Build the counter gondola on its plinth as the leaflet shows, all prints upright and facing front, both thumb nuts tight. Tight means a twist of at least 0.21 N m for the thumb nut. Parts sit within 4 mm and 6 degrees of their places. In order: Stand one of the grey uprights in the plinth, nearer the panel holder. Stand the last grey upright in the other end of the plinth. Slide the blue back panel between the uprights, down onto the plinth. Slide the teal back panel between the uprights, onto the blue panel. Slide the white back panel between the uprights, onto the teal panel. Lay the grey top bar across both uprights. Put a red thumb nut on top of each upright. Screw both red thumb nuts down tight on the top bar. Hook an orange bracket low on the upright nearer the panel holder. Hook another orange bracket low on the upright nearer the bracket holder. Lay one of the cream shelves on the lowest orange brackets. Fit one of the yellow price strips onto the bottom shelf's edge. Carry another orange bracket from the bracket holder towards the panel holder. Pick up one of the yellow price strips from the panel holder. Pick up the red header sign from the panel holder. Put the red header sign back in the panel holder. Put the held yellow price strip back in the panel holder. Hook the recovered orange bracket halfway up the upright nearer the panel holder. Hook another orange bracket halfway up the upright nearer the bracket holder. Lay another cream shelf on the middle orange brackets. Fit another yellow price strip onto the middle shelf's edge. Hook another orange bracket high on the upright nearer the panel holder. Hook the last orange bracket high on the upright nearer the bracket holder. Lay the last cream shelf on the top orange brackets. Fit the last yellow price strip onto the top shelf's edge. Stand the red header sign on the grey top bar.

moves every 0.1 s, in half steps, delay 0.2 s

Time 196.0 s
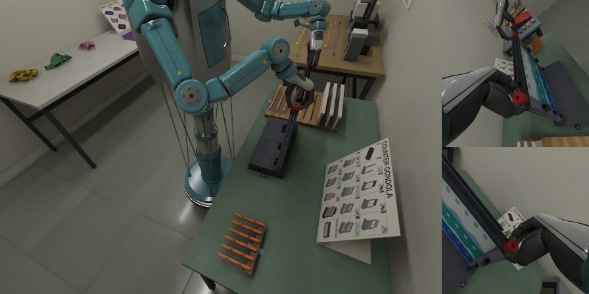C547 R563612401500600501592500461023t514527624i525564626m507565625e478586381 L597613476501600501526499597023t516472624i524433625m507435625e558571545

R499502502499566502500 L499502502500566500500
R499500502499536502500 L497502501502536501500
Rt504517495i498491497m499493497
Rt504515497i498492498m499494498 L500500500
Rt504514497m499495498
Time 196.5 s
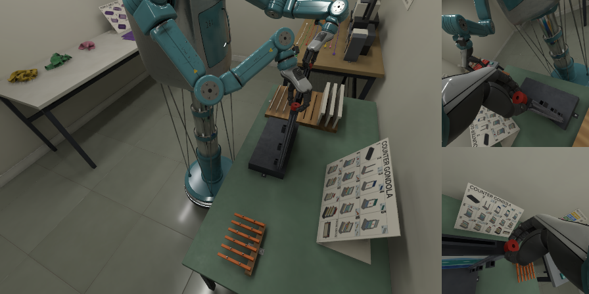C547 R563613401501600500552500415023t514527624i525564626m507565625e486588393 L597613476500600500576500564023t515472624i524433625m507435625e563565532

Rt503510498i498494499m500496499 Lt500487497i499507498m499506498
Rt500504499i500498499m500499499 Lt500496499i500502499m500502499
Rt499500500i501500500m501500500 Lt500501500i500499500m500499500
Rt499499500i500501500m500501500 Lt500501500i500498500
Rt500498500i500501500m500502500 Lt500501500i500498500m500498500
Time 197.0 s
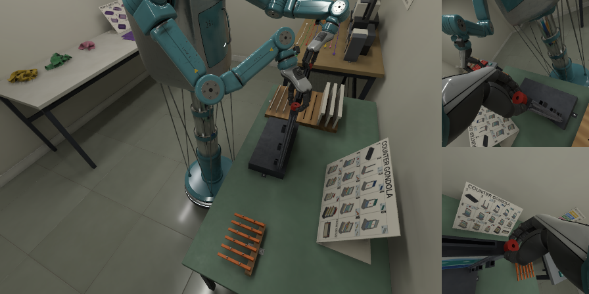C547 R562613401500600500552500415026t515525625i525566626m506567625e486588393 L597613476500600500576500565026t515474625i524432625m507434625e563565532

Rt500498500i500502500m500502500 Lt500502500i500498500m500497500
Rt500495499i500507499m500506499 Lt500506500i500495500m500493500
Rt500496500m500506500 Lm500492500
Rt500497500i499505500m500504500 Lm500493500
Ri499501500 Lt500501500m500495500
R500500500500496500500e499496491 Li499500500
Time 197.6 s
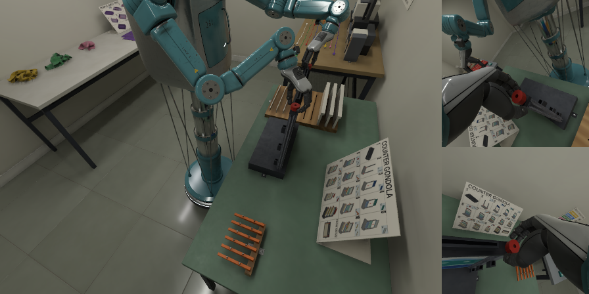C547 R563613401500600500552500415038t515520624i524574626m506573625e486588393 L597613476500600500576500565039t515480625i524425625m507427625e563565532

R498494499500478500500e490494475 L498492499
R498486499500452500500 L498484499500498500500m499497501
R498484499500422500500 L499482497501478498500i500501500
R499486497502400501500 L499488497501452498500i500502500m500501501
R501490498502388501500 L498494499500424500500m500503500
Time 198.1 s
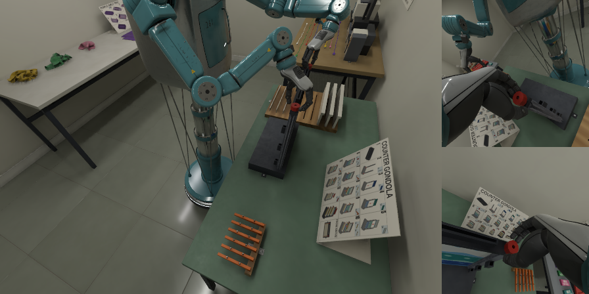C547 R562611401500600499583500445038t515520625i524573625m506573625e481587385 L597610475501600501568499573040t515480625i523425625m506424626e563565534

R505492498500386500500 L500494500498402499500
R504494500500386500500 L503496499498390499500
R504496501502386501500 L503498499498388499500
R502498501504386500500 L504500500498388499500
R501500503504388500500 L504500501498388499500
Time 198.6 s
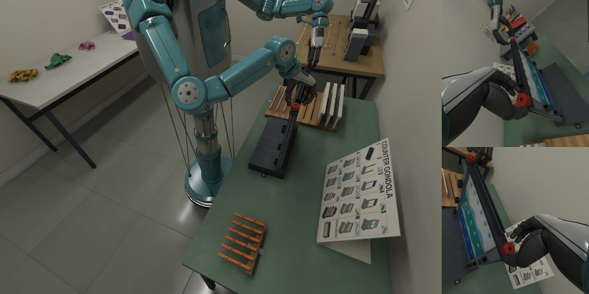C547 R563609401499600498594501535038t515520625i524573625m506573625e475576368 L597609475501600502493498600038t515480625i523427625m506426626e554573553

R499500504502388501500 L501500503498388499500e467540498
R499500502502386501500 L499502502498388499500
R498502499502386501500 L497502501498388499500
R499502497500390500500 L496504500498388499500
R499502497500408500500 L496510500500388500500
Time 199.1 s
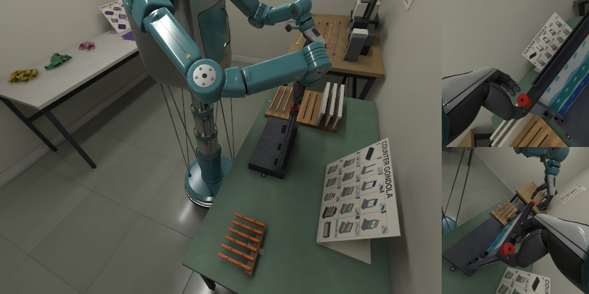C547 R562610401500600500507500600038t515520625i524573625m506573625e492566372 L597609476500600500407500536038t515480625i523427625m506426626e546583550

R501504498500434500500 L498514499502390501500
R501514498498464499500 L499516497502410501500
R501520498 L499516497503436499500
R500516500 L498510499504464500500
hold
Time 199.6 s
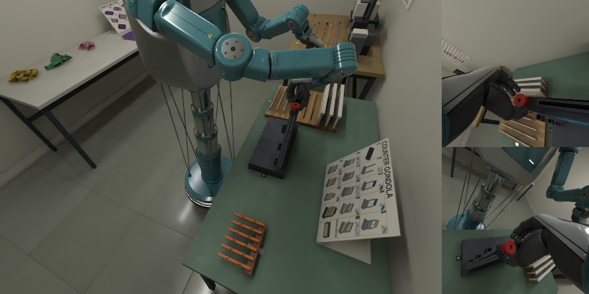C547 R562613401501600500467500594038t515520625i524573625m506573625e505559383 L597613476501600500409501459038t515480625i523427625m506426626e542590528

R500500500499500502500
L500502500
R500500500
hold
L500500500
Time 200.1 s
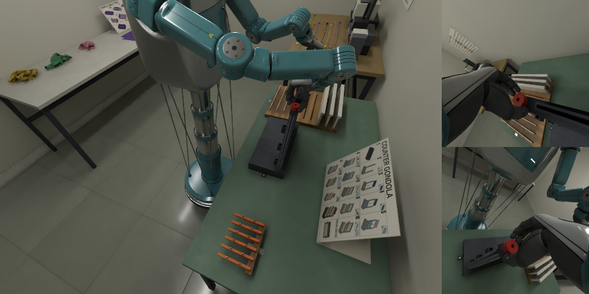C547 R562613401500600500467500594038t515520625i524573625m506573625e505559383 L597613476501600501410501457038t515480625i523427625m506426626e542590526

Rt500506500i500495500m500495500 Lt500495500i500505500m500505500
hold
Rt500506500i500495500m500495500 Lt500495500i500505500m500505500
Rt500505500i500495500m500495500 Lt500495500i500505500m500506500
Rt501500500i500495500m500495500 Lt500500499i500505500m500505500
Ri500499500m500498500 Lt500501500i500501500m500506500
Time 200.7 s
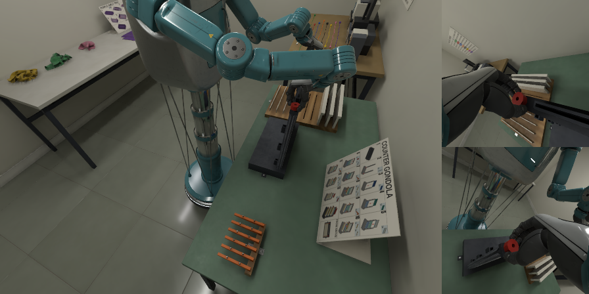C547 R562613401500600500467500594027t515525625i524568626m506568625e505559383 L597613476501600501410501457027t515475625i524433626m506433626e542590526

Rt501508498i499497499m500498499 Lt500493499i500502499m500502499
Rt501517496i499495498m500496498 Lt501484497i500504499m500503498
Rt502522494i499492498m500493497 Lt501480495i499507498m500505497
Rt502519495 Lt501485496i499507498
R499498502500512500500i499490498m500491497 L500498500500512500500i499508498
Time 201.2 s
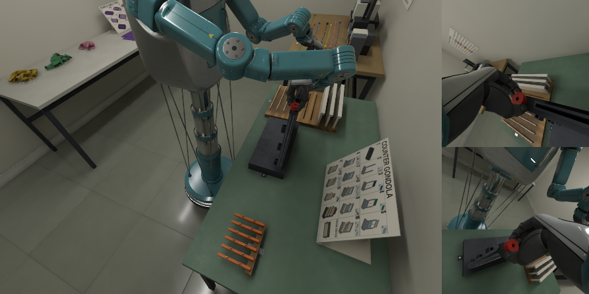C547 R562613401500600500467500594024t515527624i524567625m506566625e505559383 L597613476501600501410501457024t515473624i524434626m506434625e542590526

R499496502500536500500 L498498499499534502500t501486496m500507497
R499494502500564500500i498490497 L497496501499562502500t501485496e507494567
R499494504501590498500 L497496501500590500500i498509498
R500492504501608498500 L501494503500606500500t501483495m500508497
R503492503501614498500 L502494501499612502500t501481495i498510497m500509497
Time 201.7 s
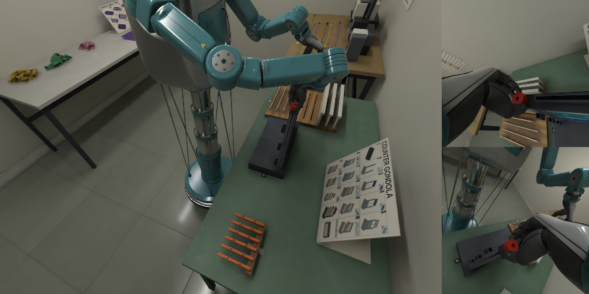C547 R562613401500600499510501600024t514527624i524566625m507565625e494566374 L597613476500600501400500498024t516473624i524434625m506435625e543589538

R504494501501614498500 L504494500497612501500
R504496500503614499500 L505492498497612501500
R501496498503614499500 L503492497497612501500
R499496497501612498500 L501492496497612501500
R499498497500614500500 L499494497497612501500
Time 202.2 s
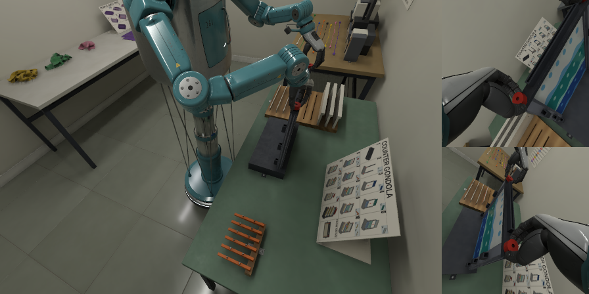C547 R563612401499600500591501541024t514527624i524566625m507566625e475576368 L598613475500600502447499585023t516473625i524434625m506435625e549577556

R497498501500616500500 L498494499499612502500
R497500503500616500500 L498496499499612502500
R497502503498614499500 L497498501500612500500
R497502501497602501500e555518575 L499500502500602500500
R499502502497580501500 L499502502500580500500
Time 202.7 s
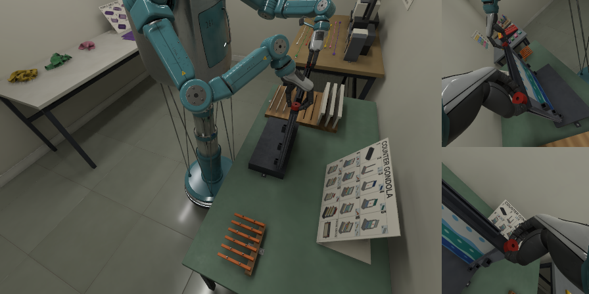C547 R563613401500600501582500442024t514527624i524566625m507566625e479586383 L597613476501600501545499589023t516473625i524434625m506435625e560569544

R500502500499552502500 L499502502500550500500
R497502501499524502500 L499502502502522501500
hold
Rt504519494 L500500500
hold
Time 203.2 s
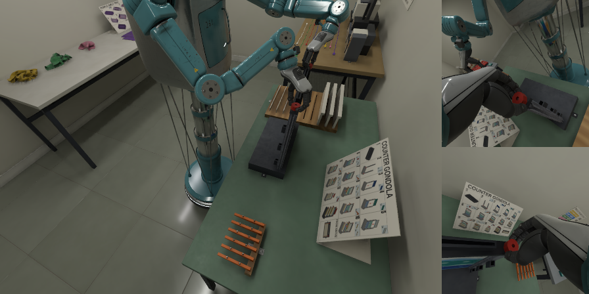C547 R562613401501600500552500414024t514527624i524566625m507566625e486587392 L597613476500600500577500564023t516473625i524434625m506435625e564564532

hold
Rt502514496i499493498m499494497 Lt500485496i499508498m500506498
Rt500505499i500498499m500498499 Lt500495499i500503499m500502499
Rt500499500i500501500m500501500 Lt500501500i500499500m500499500
Rt500499500i500501500 Lt500501500i500499500m500499500
Rt500498500i500502500m500502500 Lt500502500i500498500m500498500
Rt500498500i500502500m500502500 Lt500502500i500498500m500497500
Rt500495500i500505500m500506500 Lt500505500i499495500m500493500
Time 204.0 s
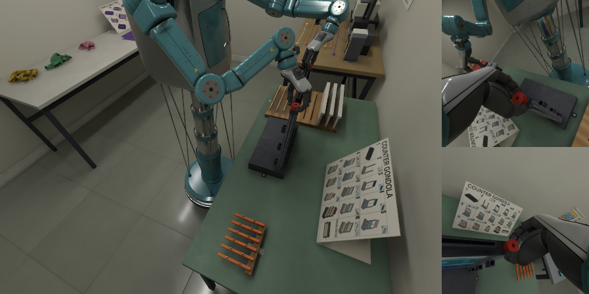C547 R562613401500600500552500414029t515524624i524569625m507568625e486587392 L597613476500600500577500564028t516476625i524431626m506433626e564564532

Rm500506500 Li499493500m500492500
Rm500504500 Lt499503500m500492500
Li500496500m500494500
R500498500500496500500 Li500498499
R500492500500476500500 L500492500i500501500
R498484499500452500500 L498484499500496500500i500502500
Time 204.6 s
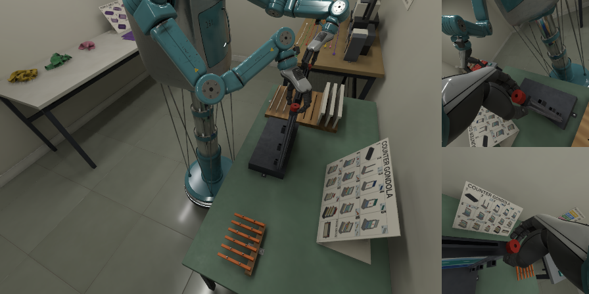C547 R562613401500600500552500415038t515520624i524573625m507574625e486587392 L597613476500600500577500564040t515480625i523423626m506426625e564564532

R498484499500422500500 L497482497500478500500
R501484498500400500500e452474419 L497486497501454498500i500502500m500501500
R503488497502390501500 L499492497501424498500m500503500
R503494497502386501500 L501496498498400499500
R504498500502386501500 L503498499498390499500
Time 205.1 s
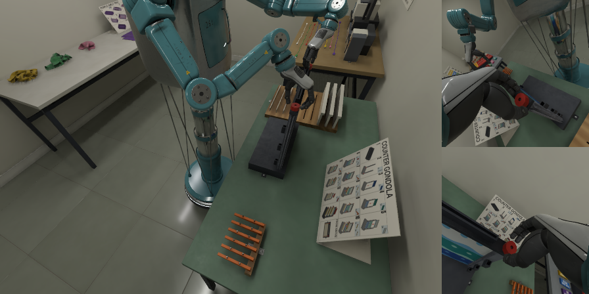C547 R563609401499600499596500472038t515520624i524573625m507574625e477582376 L597610475501600501552498586040t515480625i523426625m506425625e561567542

R504496501503386499500 L503498499498388499500
R501498503503386499500 L504498500498388499500
R499498502503388499500 L506500502498388499500
R499500504502388501500 L503500503498388499500
R499500502502386501500 L499502504496388499500
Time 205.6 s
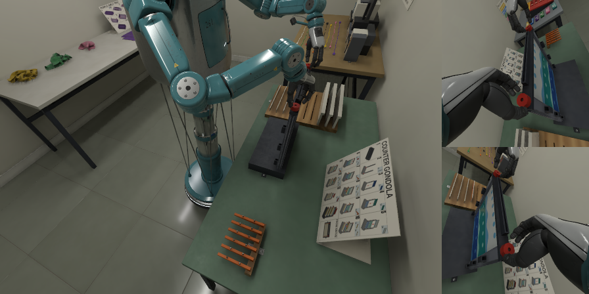C547 R563609401500600499579501562038t515520624i524573625m507574625e479571366 L598609475501600502463499593039t515480625i523426625m506426625e552573557

R498502499502386501500 L497502501498388499500
R499502497500390500500 L496504500500388500500
R499504497500408500500 L496510499500388500500
R501506498499434502500 L496516499501390498500
R501514498497464501500 L498516499503410499500
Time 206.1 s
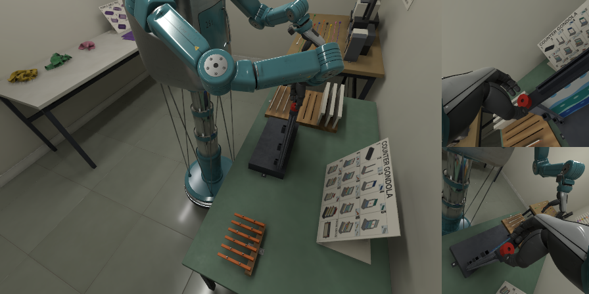C547 R562610401501600501489500599038t515520624i524573625m507574625e500560378 L597610476500600500401500517039t515480625i523426625m506426625e547585543

R500520500 L498514499502434501500
R498516499 L500510500502464501500
hold
hold
hold
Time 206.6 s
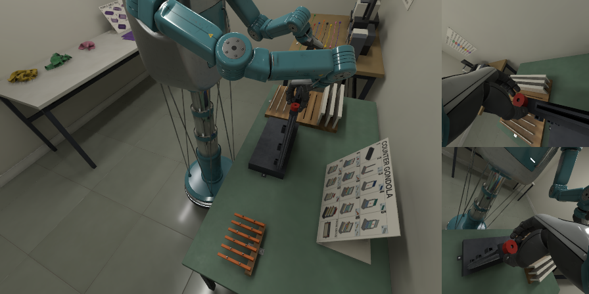C547 R562613401500600500467500594038t515520624i524573625m507574625e505559383 L597613476501600500410501457039t515480625i523426625m506426625e545588528

Rt501506500i500495500m500495500 Lt500494500i500505500m500505500
hold
Rt500506500i500495500m500495500 Lt500494500i500505500m500505500
Rt500505500i500495500m500495500 Li500505500m500505500
Rt500499500i500495500m500495500 Lt500500499i500505500m500505500
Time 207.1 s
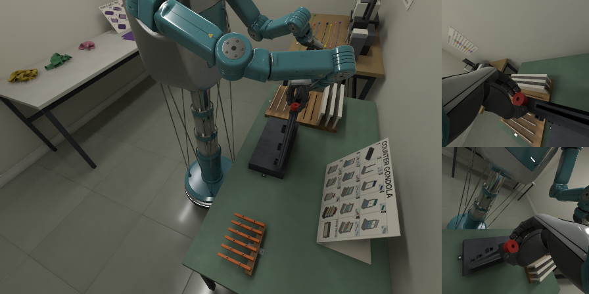C547 R562613401500600500467500595029t515525624i524569625m507569625e505559383 L597613476501600500410501457030t515476625i523430625m506431625e545588528

Ri500495500m500499500 Li500501500m500505500
Rt501508498i499498499m500498499 Lt500494499i500502500m500501500
Rt501517496i499496499m500496498 Lt501486497i500504498m500502498
Rt502522494i499494498m499492497 Lt502480495i499508498m500505497
Rt501519495i499492498 Lt502480494i499510497m500508496
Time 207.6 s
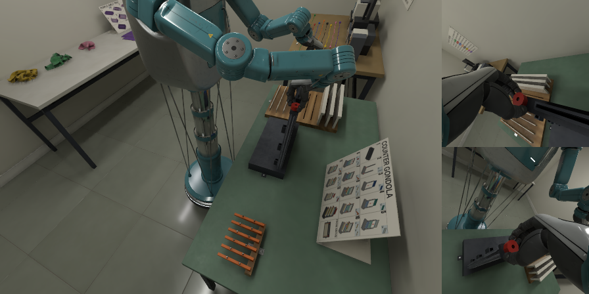C547 R562613401500600500467500595026t515525624i524565626m507567625e505559383 L597613476501600500410501457026t515475624i524433626m506435626e545588528

R499498502500512500500i499491497m499490496 L498500499500512500500t502481495
R499496502500534500500 L498498499500534500500
R500494504500564500500 L497496501502562501500
R500494504501590498500 L499496502502590501500
R500492504501606498500 L501494503499606502500
